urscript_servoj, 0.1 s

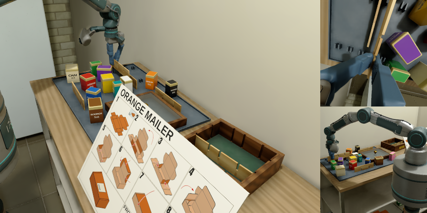R joints -36 70 52 0 58 -62, 627 436 74, 0 0 -100, -99 -14 0, 4. Torso joints 258. Base. Camera 308 -796 565, 38 77 -51, 91 -42 4
servoj([-0.6305, 1.2154, 0.9056, 0.0013, 1.0158, -1.0837])
rq_move(245)
set_torso([0.258])
set_base([0.000, 0.000, 0.0000])

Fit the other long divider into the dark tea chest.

servoj([-0.6166, 1.1376, 0.9372, 0.0006, 1.0651, -1.0972])
rq_move(255)
